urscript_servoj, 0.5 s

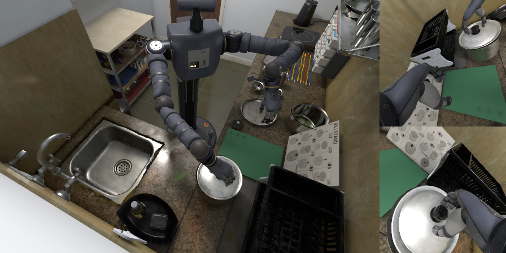R joints 74 7 -43 38 66 -71 -37, 734 -74 204, 0 0 -100, 58 81 0, 60, tips 15 9 124, 21 84 125, 4 84 125, -13 85 122, -27 86 109. L joints 94 58 -82 115 69 -75 50, 541 210 305, 0 0 -100, -98 18 0, 46, tips 15 -17 125, 24 -77 125, 7 -77 126, -10 -40 66, -21 -39 60. Torso joints 768. Base. Camera 1012 -303 1028, -56 16 -81, 26 96 1
servoj([1.2913, 0.1270, -0.7496, 0.6556, 1.1539, -1.2430, -0.6542]) # right
rq_move(95) # right
set_thumb([0.015, 0.009, 0.124]) # right
set_index([0.021, 0.084, 0.125]) # right
set_middle([0.004, 0.084, 0.125]) # right
set_ring([-0.013, 0.085, 0.122]) # right
set_little([-0.027, 0.086, 0.109]) # right
servoj([1.6478, 1.0042, -1.4339, 2.0126, 1.2073, -1.3016, 0.8691]) # left
rq_move(134) # left
set_thumb([0.015, -0.017, 0.125]) # left
set_index([0.024, -0.077, 0.125]) # left
set_middle([0.007, -0.077, 0.126]) # left
set_ring([-0.010, -0.040, 0.066]) # left
set_little([-0.021, -0.039, 0.060]) # left
set_torso([0.768])
set_base([0.000, 0.000, 0.0000])

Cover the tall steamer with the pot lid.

servoj([1.3137, 0.1282, -0.7454, 0.6628, 1.1534, -1.2674, -0.6396]) # right
rq_move(96) # right
set_little([-0.027, 0.087, 0.109]) # right
servoj([1.6477, 1.0051, -1.4339, 2.0136, 1.2071, -1.3015, 0.8694]) # left
rq_move(133) # left
set_middle([0.007, -0.078, 0.126]) # left
set_base([0.000, 0.000, -0.0001])
